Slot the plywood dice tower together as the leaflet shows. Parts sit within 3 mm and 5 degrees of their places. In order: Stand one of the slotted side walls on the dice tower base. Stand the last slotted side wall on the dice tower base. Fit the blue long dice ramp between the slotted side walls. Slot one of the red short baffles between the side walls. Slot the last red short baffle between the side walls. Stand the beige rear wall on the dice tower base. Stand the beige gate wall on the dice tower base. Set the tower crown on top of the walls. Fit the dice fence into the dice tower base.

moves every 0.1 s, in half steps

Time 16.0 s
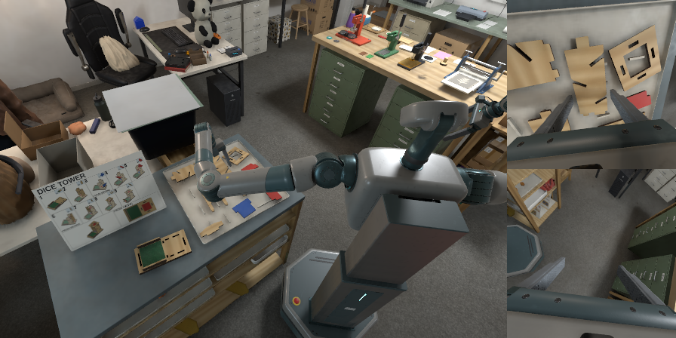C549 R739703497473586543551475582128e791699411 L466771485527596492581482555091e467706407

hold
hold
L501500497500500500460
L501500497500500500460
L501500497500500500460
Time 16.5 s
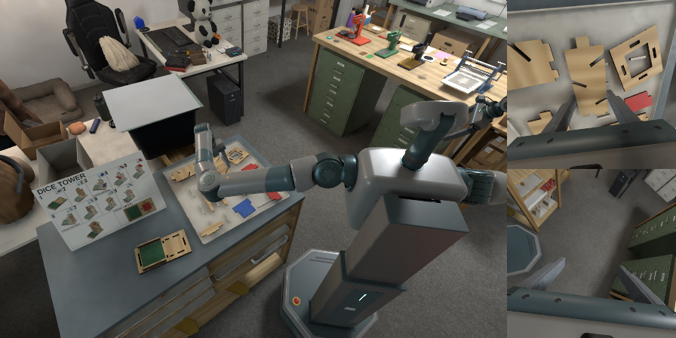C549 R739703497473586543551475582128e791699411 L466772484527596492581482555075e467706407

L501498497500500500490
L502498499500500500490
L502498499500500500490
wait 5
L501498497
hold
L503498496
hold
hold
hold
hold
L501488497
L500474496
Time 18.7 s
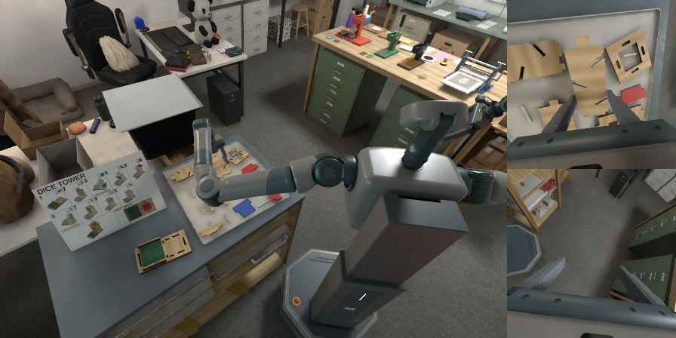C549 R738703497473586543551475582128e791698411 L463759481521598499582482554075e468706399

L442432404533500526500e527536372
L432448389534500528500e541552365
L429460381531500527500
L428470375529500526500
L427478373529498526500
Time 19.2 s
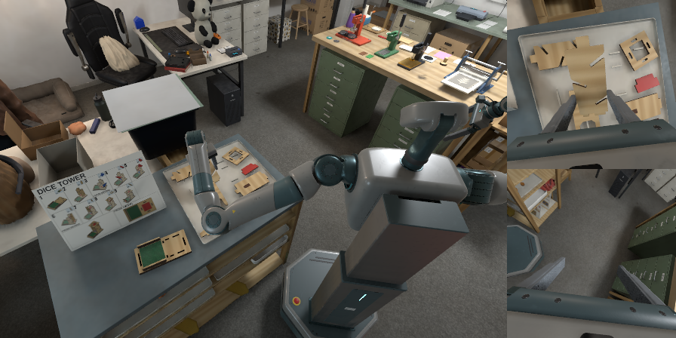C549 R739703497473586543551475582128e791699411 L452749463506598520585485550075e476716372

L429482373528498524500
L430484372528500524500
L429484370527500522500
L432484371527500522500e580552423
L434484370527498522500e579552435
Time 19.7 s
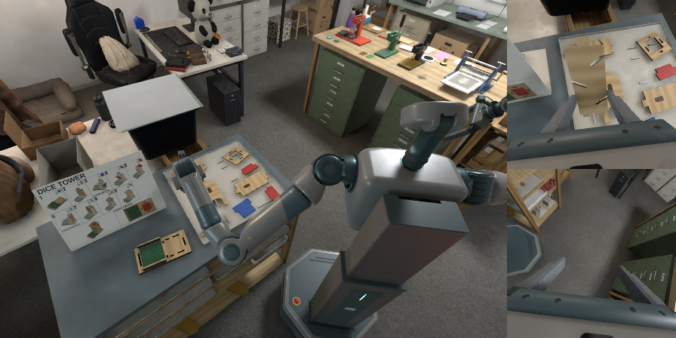C549 R739703497473586543551475582128e791699411 L436745435489590541588489547075e491726351

L436486369528498524500e578548442
L437488368528498524500e576542446
L441492366529500526500e575538453
L445502369531500527500e575544462
L447514374532498528500e572548475
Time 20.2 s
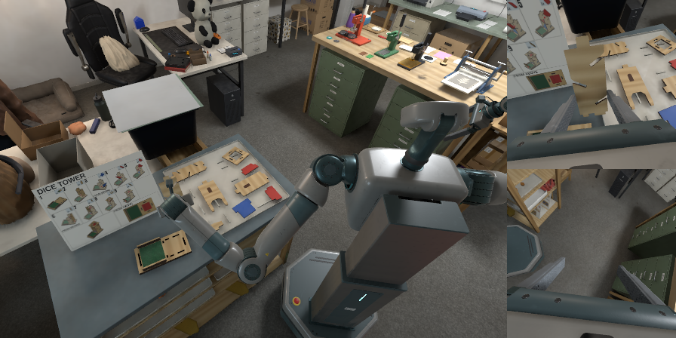C549 R739703497473586543551475582128e791699411 L424743409476577559589494545075e506735341

L453532389531498527500e566552489
L461546410528498524500e557552502
L473554438520498517500e543544510
L484554463513498512500
L491542482
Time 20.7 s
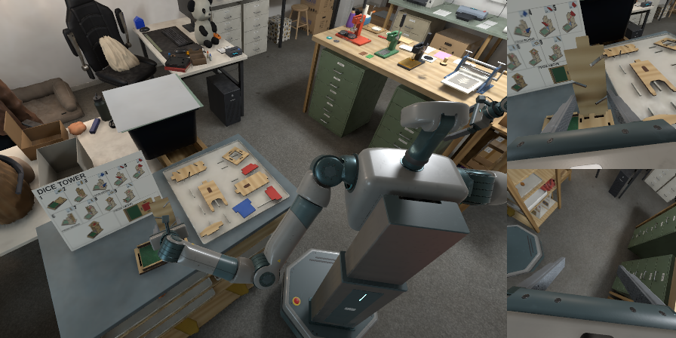C549 R739703496473586543551475582128e791699411 L417750392465562571589499545075e517745341

L496530493
hold
hold
hold
hold
hold
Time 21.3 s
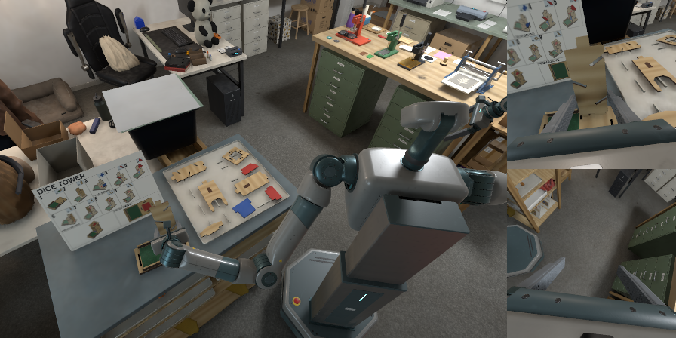C549 R739703497473586543551475582128e791699411 L416755391464560571589500545075e518746341

hold
hold
hold
hold
L498500501
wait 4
L500504504
L499510507
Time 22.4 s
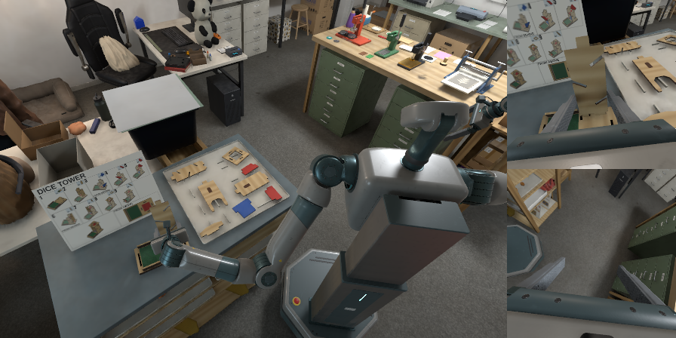C549 R739703496473586543551475582128e791699411 L416756392464560571589500545075e518746342

L499512507
L499512503
L500508500
L500506500
hold
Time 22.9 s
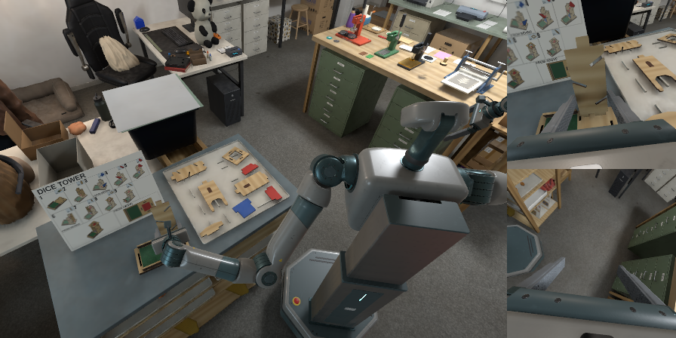C549 R739703497473586543551475582128e791699411 L416757392464560571589500545075e519747342

L498504501
L498502501503500501500
L498500501508498503500
L502498495518500509500
L505498488527502513500
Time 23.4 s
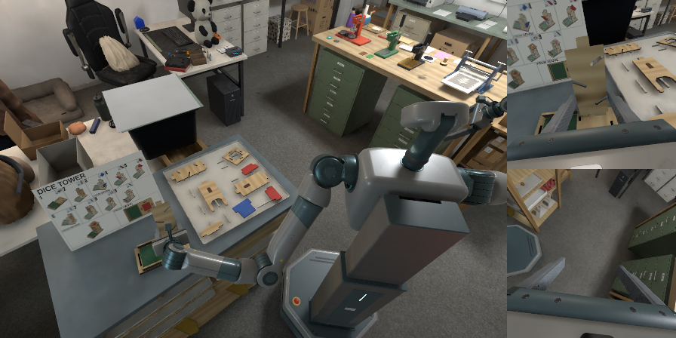C549 R739703497473586543551475582128e791699411 L416758392463555575589499545075e520749343

L509498482536500518500e533546530
L509500478539498520500e537550537
L511502477541498519500e532548542
L511504477539500519500
L508506480531500516500
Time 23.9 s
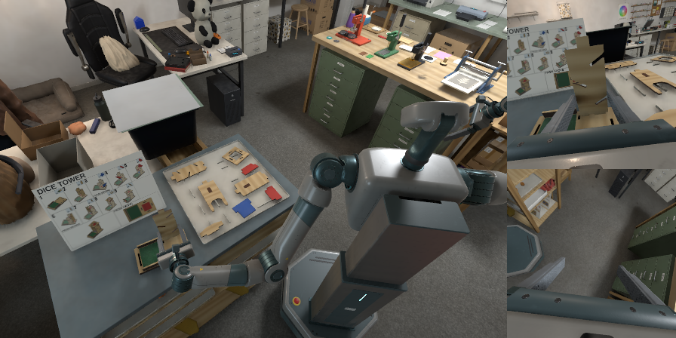C549 R739703497473586543551475582128e791699411 L418758388457528586589499545075e526758350

L506508486522500511500
L504506491
hold
hold
hold
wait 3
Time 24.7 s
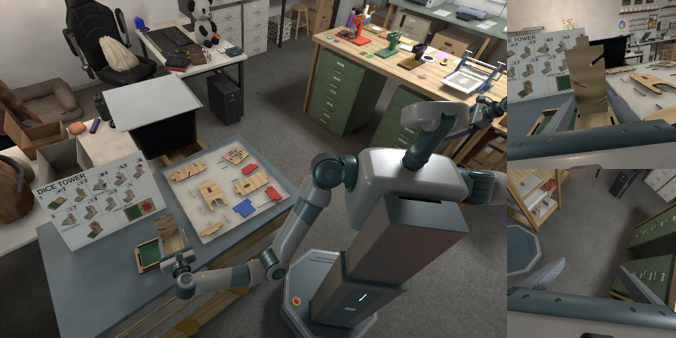C549 R739703497473586543551475582128e791699411 L418759387456520588589499545075e527760353

L499500498500498500500
L497502499
hold
L497504499500498500505
L499504498
L498506496500500500510
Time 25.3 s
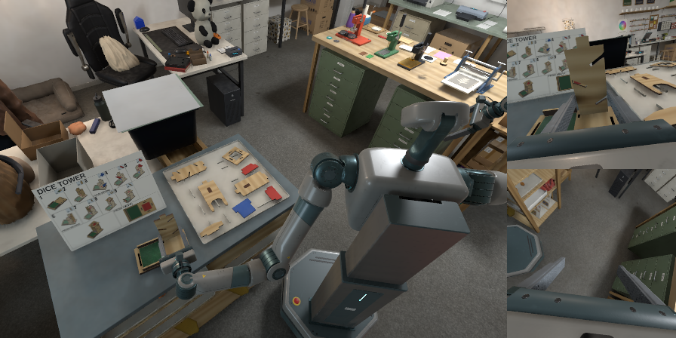C549 R739703497473586543551475582128e791699411 L418759387456519587589499545075e528760353

hold
L499500498
hold
hold
L500500500500500500490
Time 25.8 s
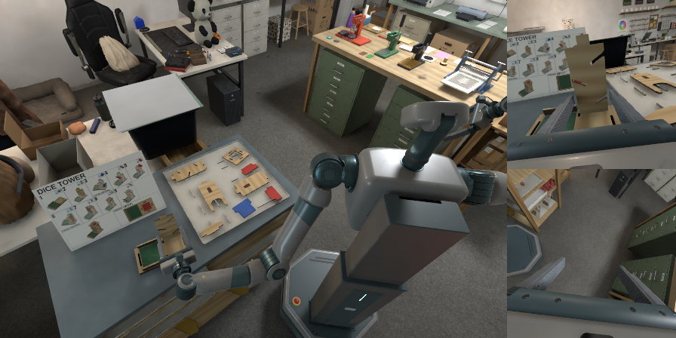C549 R739703497473586543551475582128e791699411 L418759386456520587589499545085e528760353

hold
L499500498
hold
hold
L499500498500500500514
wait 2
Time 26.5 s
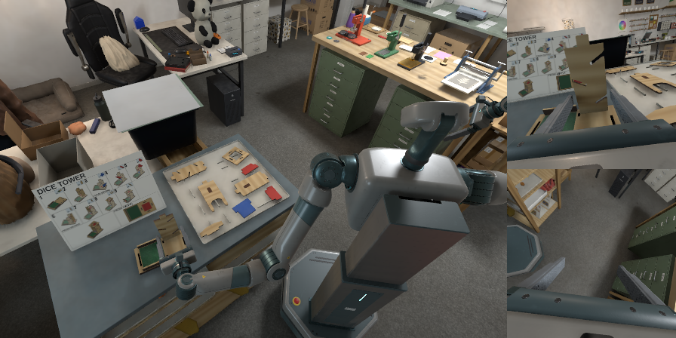C549 R739703497473586543551475582128e791699411 L418759386456520588589499545090e528760353

hold
hold
hold
L504498491
L512494480
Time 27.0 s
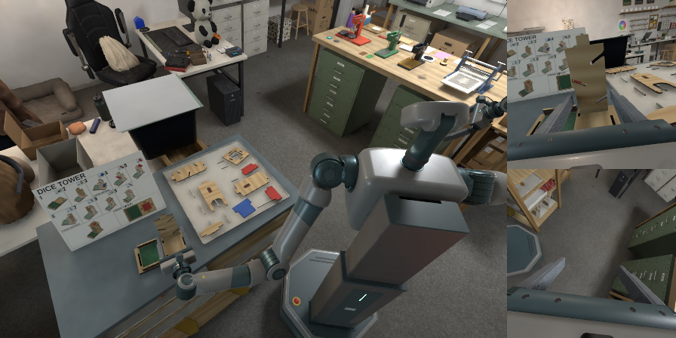C549 R739703497473586543551475582128e791699411 L419759386456520588589499545090e528760353

L529488465499500498500
L549480455500498496500
L578470458500498491500e562508468
L597460471498498487500e579514471
L611450498499498485500e588516475
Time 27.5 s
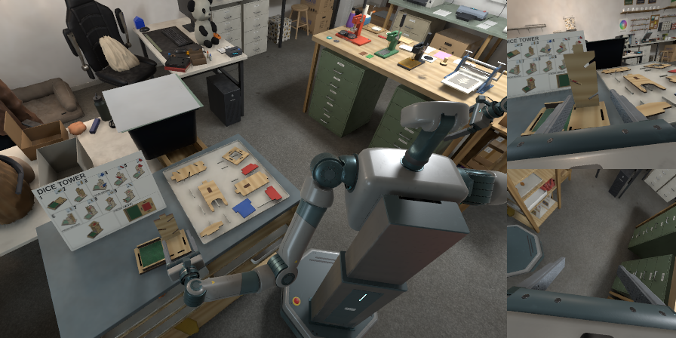C549 R739703496473586544551474582128e791699411 L429755379455522587588496546090e537761347

L613442523497498481500e586514479
L604434550498498479500e572510483
L589430574497500477500e550504488
L566432594498500474500e521500492
L545436610498500474500e491494496
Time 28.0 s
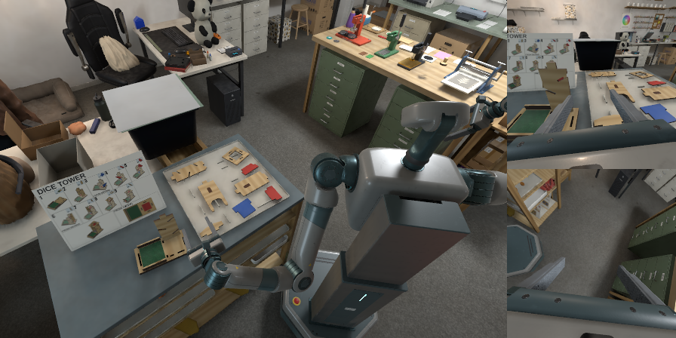C549 R739703496473586543551475582128e791699411 L449742389457531585586485549090e550763344

L520446622499498471500e460492500
L497454627498498470500e432488508
L474468630496498471500e408484518
L456482630496498471500e394480529
L441494626496496471500e388478539
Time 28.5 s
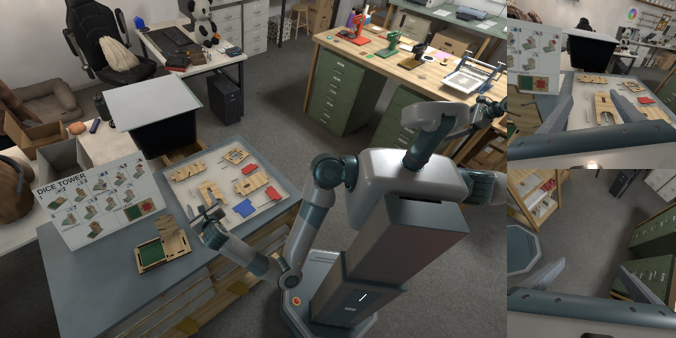C549 R739703497473586543551475582128e791699411 L449734414463541584580469551090e537760346

L429504621496496471500e386476549
L419510615496496471500e385472556
L412512610495496473500e385466561
L408510601495496473500e388460562
L408506587496496475500e394456561
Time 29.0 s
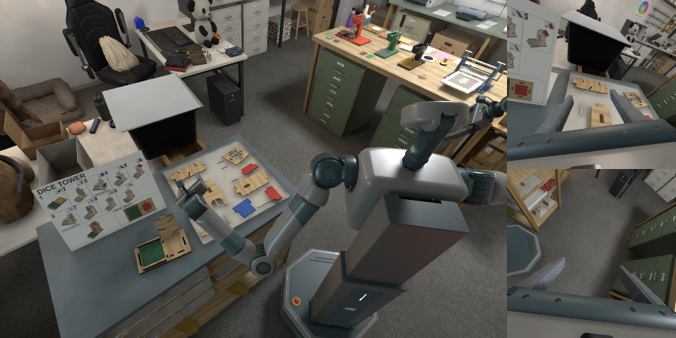C549 R739703497473586543551475582128e791699411 L433735438471550582571454553090e514754357

L422500567497496481500
L439498547497496486500
L463496525
hold
L494498501
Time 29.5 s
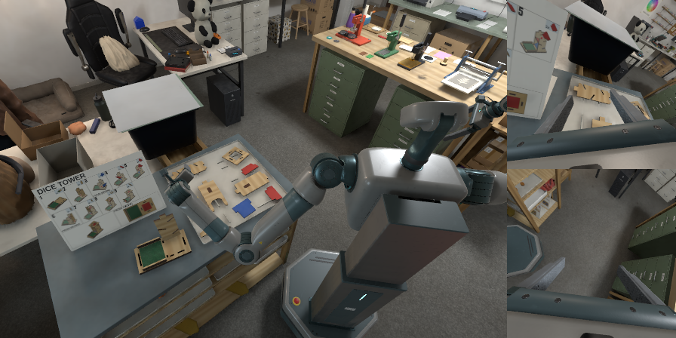C549 R739703497473586543551475582128e791699411 L422735448475554580565448555090e501748364

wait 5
L500498496
hold
hold
R501494497 L501494497
R501480497e500482500 L499482498e501482502
R499462498e500462500 L499462498e501464502
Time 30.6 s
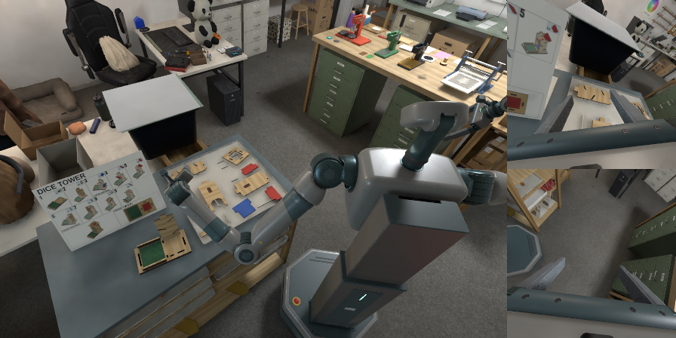C549 R739702497473586543551475582128e791698411 L421735448474554580565449556090e501747364

R499444498e501446502 L499444498e498446501
R501436497e500442504 L501436497e497440499
R501434497e500440504 L501434497e497440499
R501442497e500444500 L501442497e500444500
R499460498e502454495 L501460497e504456500
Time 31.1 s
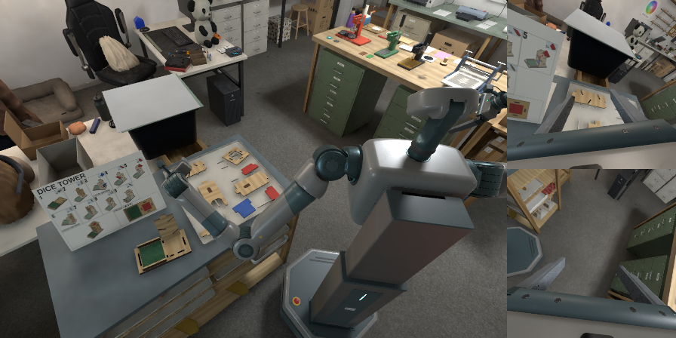C549 R739691497473586543551475582128e791687412 L421723448474554580565449556090e500736364

hold
hold
R501496497
R501496497
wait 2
L499502503498498496500
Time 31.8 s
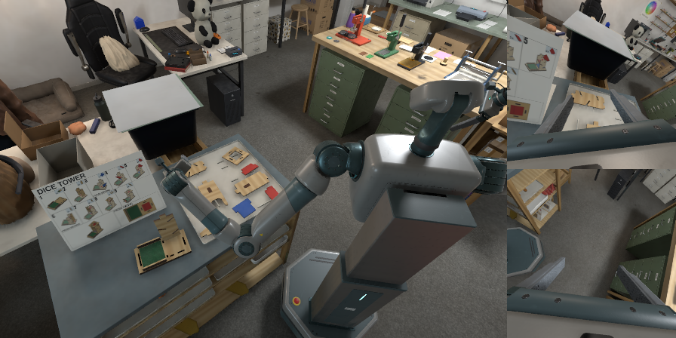C549 R739688497473586543551475582128e791683411 L421720448474554580565449556090e501733364

L498508510495494491500
L496516522491486482500
L497522533486480476500
L496528540483476471500
L497530542481474467500
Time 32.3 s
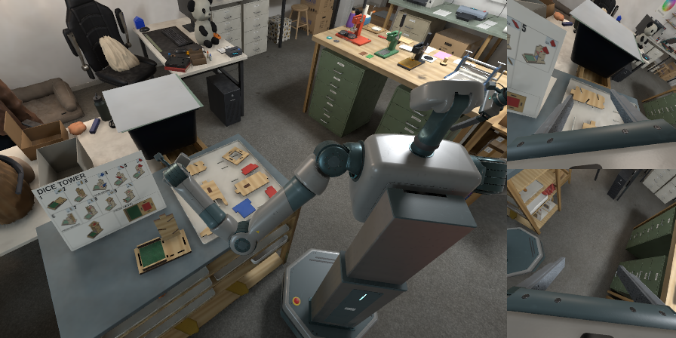C549 R739688497473586543551475582128e791683411 L421723452474561575555446563090e497730366

L498530539480472465500
L499530538479472463500
L501530538479472463500
L503530537479472463500
L502532535480472465500
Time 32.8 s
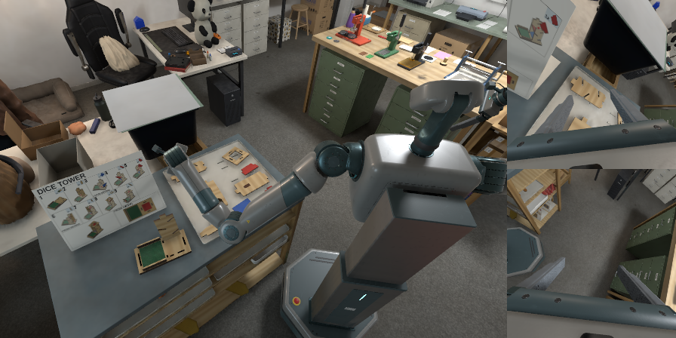C549 R739688497473586543551475582128e791683411 L420731461479578559525446580090e488723374

L505532536480472465500
L505532536480472465500
L506532538479472463500
L507534537479472463500
L508536538479472463500e468466570
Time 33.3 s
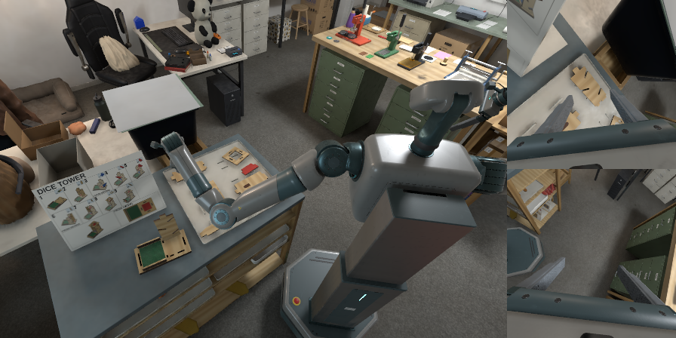C549 R739688497473586543551475582128e791683411 L421738469491589544495455589090e480716385

L509538540480472465500e472468573
L507540541480472465500
L509542540480472465500
L510546542480472465500
L510550542480472465500
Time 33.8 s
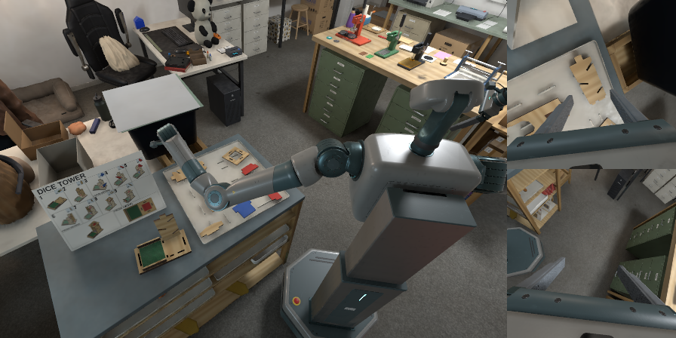C549 R739688497473586543551475582128e791683411 L423747478507595531468473591090e475709400

L509556540480472465500
L512562537480474465500
L512564532482474469500
L510556524485480474500
L508544516489484483500
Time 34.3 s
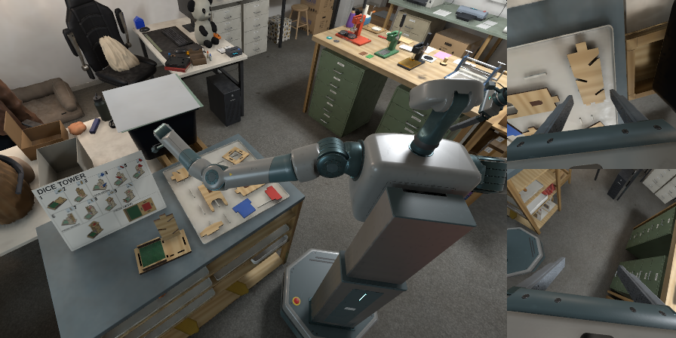C549 R738688497473586543551475582128e791683411 L425760486525595520449495586090e472702417

L505526509
L504512503498494496500
hold
hold
L502498499500500500500
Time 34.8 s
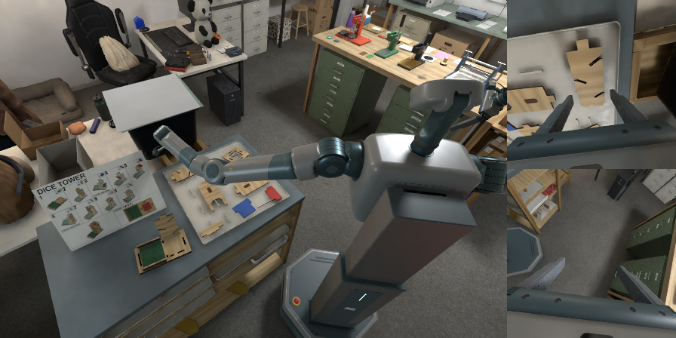C549 R738688497473586543551475582128e791683411 L425763487528594519445500583090e472701421

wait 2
L501496497
L503498496
L504502498
L504508500
L504510500
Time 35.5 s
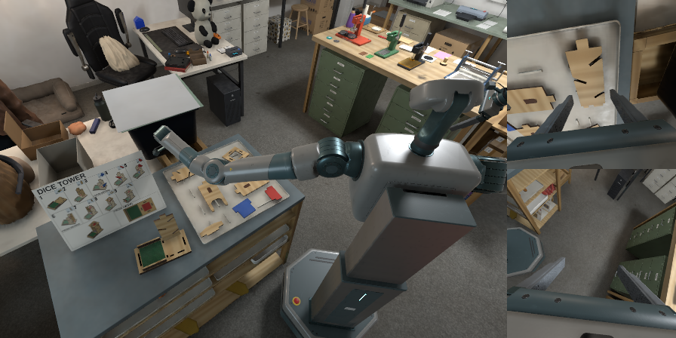C549 R738688497473586543551475582128e791683411 L426764487528594519445500583090e473701421

L504512500
L506512499
L506512499
L506510499
L504510500
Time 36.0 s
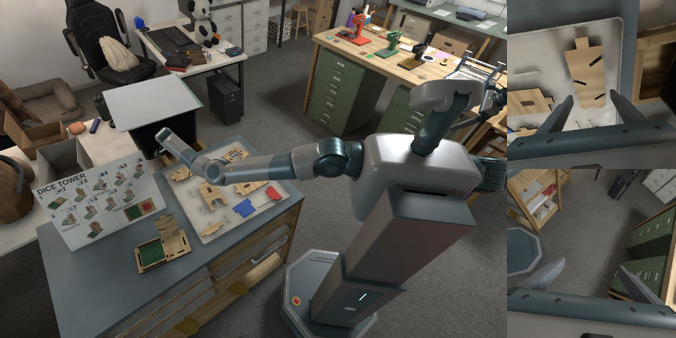C549 R738688497473586543551475582128e791683411 L427767487529594519445500583090e473703421

L504510498
L504512498
L504512498
L502512499
L502510499
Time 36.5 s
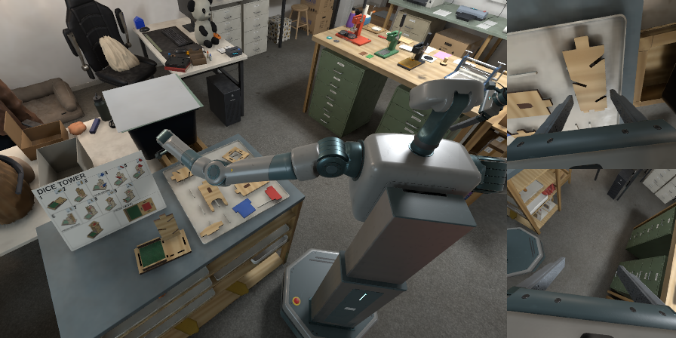C549 R738688497473586543551475582128e791683411 L427770488529594519445500583090e474704421

L502508499
hold
hold
hold
L501498497500500500460
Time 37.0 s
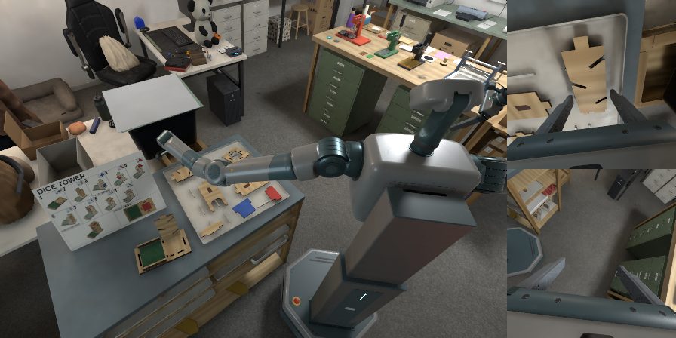C549 R738688497473586543551475582128e791683411 L427771488529594519445500583090e474704422

L501498497500500500460
L501498497500500500460
L502496499500500500490
L502496499500500500490
L501496497500500500490
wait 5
L502498499
L502496499
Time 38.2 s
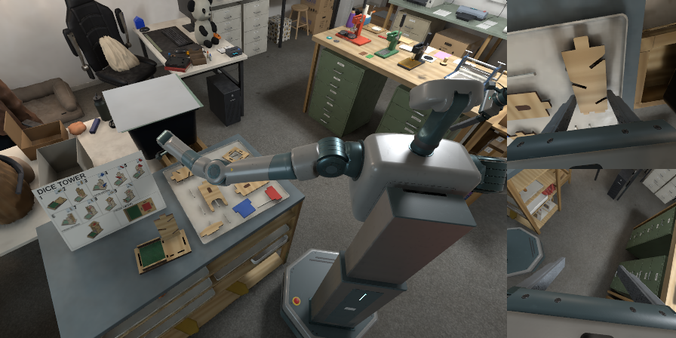C549 R738688497473586543551475582128e791683411 L427771488529594519445500583075e474704422

L502488499
L503474496e498502496
L504454494502504504500
L504436489503508505500
L508424480505516513500
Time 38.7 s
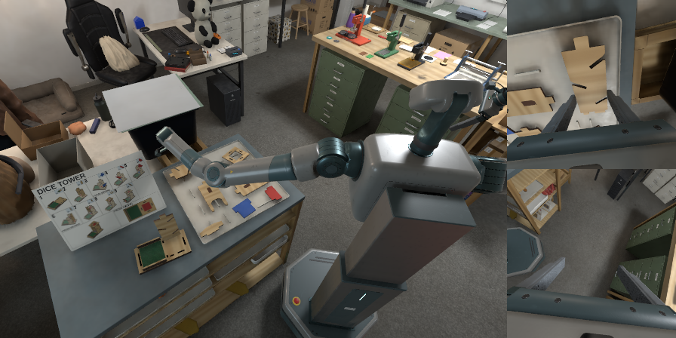C549 R738688497473586543551475582128e791683411 L427764487527594519447498585075e473704419

L512418471505522520500
L520420456507530528500
L527422443508534529500
L533430432506534530500e508516393
L536434426506534530500e513516393
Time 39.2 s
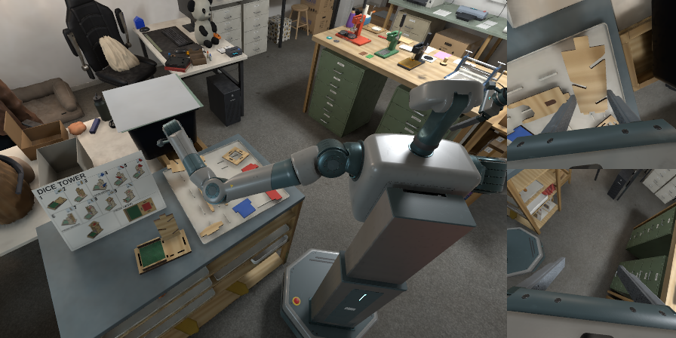C549 R738688497473586543551475582128e791683411 L431749478512597520467485593075e473707402

L540438415506534530500
L543440404509536531500e527522385
L545442390507538532500e530504361
L547446380507538532500e534484341
L548448373507538532500e546486342
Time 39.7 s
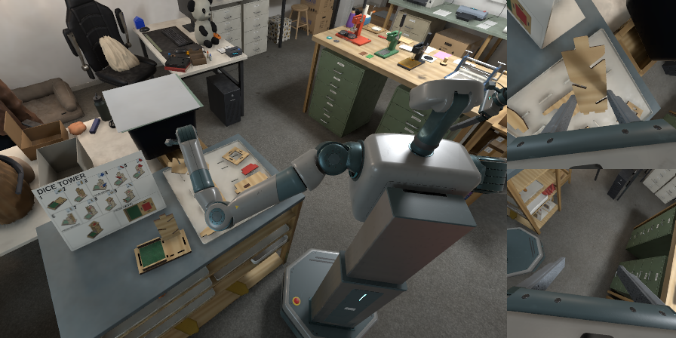C549 R738688497473586543551475582128e791683411 L440738458494597525496475597075e479709376

L545452367507538532500e563502349
L540456363509536531500
L535462361509536531500
L527466359509536531500e603530376
L521472357507536532500e614536388
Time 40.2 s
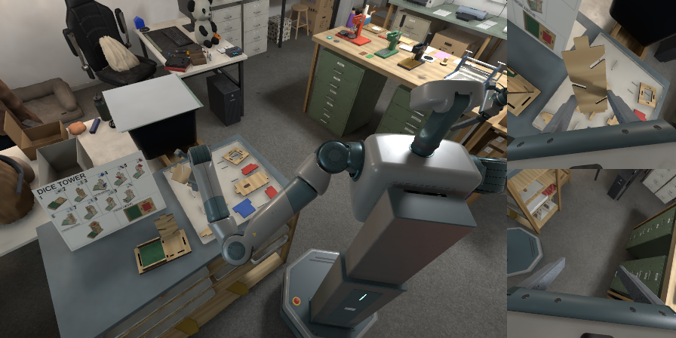C549 R739688497473586543551475582128e791683411 L447730431480592534527471592075e494712347

L513478354507536532500e622536395
L506484353508536534500e630532403
L496490356508536534500e630526412
L487496359508536534500e625526428
L477506366508536534500
